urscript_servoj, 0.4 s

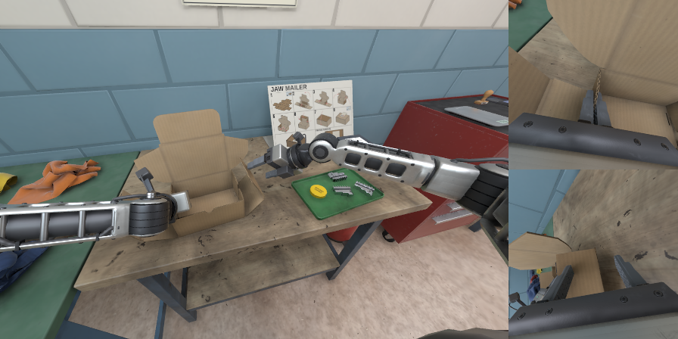R joints 63 56 -73 104 83 -37 48, 528 -138 95, 48 62 -62, 9 -74 -67, 75. L joints 84 37 -111 116 22 -76 104, 510 138 49, 77 7 -64, 9 -100 0, 3. Torso joints 412. Base. Head -13 39. Camera 122 -20 446, 75 -18 -63, -23 -97 0
servoj([1.1016, 0.9835, -1.2712, 1.8179, 1.4413, -0.6445, 0.8396]) # right
rq_move(81) # right
servoj([1.4638, 0.6538, -1.9313, 2.0284, 0.3764, -1.3260, 1.8164]) # left
rq_move(249) # left
set_torso([0.412])
set_base([0.000, 0.000, 0.0000])
set_head([-0.2350, 0.6877])

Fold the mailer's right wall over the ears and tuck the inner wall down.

servoj([1.1344, 0.8067, -1.3000, 1.8583, 1.1521, -0.7249, 1.1605]) # right
rq_move(69) # right
servoj([1.4407, 0.6465, -1.9495, 2.0249, 0.3365, -1.3302, 1.8393]) # left
rq_move(244) # left
set_base([0.000, 0.000, -0.0002])
set_head([-0.2333, 0.6871])
